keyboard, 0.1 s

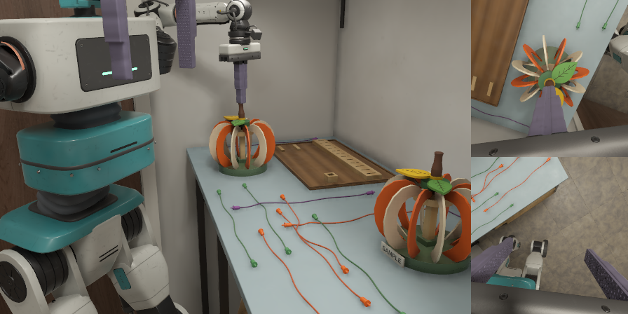R -106 55 591, 0 100 0, -48 0 -88, 128. L 12 234 1320, 0 100 0, -75 0 -67, 0. Base. Camera 459, -1 30 95, 100 2 0

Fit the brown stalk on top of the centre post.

-
